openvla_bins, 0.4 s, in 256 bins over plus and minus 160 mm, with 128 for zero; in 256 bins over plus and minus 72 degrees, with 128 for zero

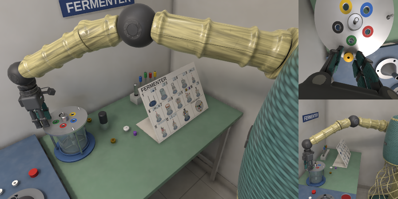R -462 90 865, 2 80 59, 24 57 -78, 38. Base. Camera 784, -2 -80 -59

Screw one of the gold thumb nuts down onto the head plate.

128 128 128 126 62 79 87 128 128 128
